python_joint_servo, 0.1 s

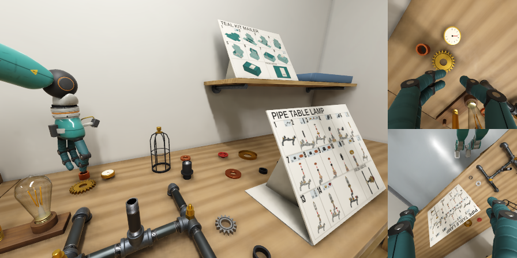R joints 121 62 -75 77 -65 112 137, 461 -212 481, 0 0 -100, 0 100 0, 126, tips 0 -75 146, 12 74 147, -12 74 147. L joints 83 76 -96 75 -75 66 -88, 498 459 95, 1 0 -100, -20 -98 0, 26, tips 0 23 145, 12 -20 146, -12 -21 146. Torso joints 486. Base. Head 14 15. Camera 198 23 312, 94 24 -25, 25 -97 0
right.servo_j([2.110, 1.080, -1.310, 1.341, -1.127, 1.961, 2.391])
right.gripper.move(0.126)
right.move_thumb(0.000, -0.075, 0.146)
right.move_index(0.012, 0.074, 0.147)
right.move_middle(-0.012, 0.074, 0.147)
left.servo_j([1.449, 1.321, -1.669, 1.311, -1.316, 1.153, -1.541])
left.gripper.move(0.026)
left.move_thumb(0.000, 0.023, 0.145)
left.move_index(0.012, -0.020, 0.146)
left.move_middle(-0.012, -0.021, 0.146)
torso.move(0.486)
base.move(0.000, 0.000, 0.000)
head.move(0.250, 0.254)

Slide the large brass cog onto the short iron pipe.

left.servo_j([1.411, 1.271, -1.668, 1.184, -1.286, 1.140, -1.446])
left.gripper.move(0.075)
left.move_thumb(0.000, 0.050, 0.145)
left.move_index(0.012, -0.048, 0.146)
left.move_middle(-0.012, -0.048, 0.146)
